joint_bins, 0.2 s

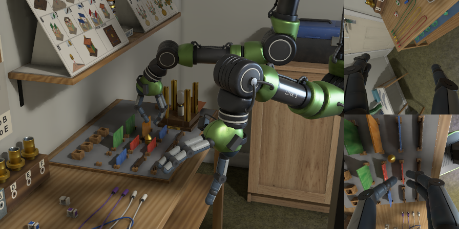R joints 8 0 91 -9 -55 -165, 516 -292 120, -5 2 -100, -94 35 5, 18, tips 0 -18 145, 12 17 147, -12 17 147. L joints 29 -7 121 1 -109 -5, 460 422 271, 65 28 -71, -65 -29 -71, 126, tips 0 75 145, 12 -74 147, -12 -74 147. Torso joints 749. Base. Camera 554 1352 790, -6 -93 -37, -100 7 0

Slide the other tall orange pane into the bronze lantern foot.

130 129 126 130 129 126 36 128 128 128 128 128 128 128 128 128 125 128 129 127 128 131 255 128 128 128 128 128 128 128 128 128 128 136 104 126
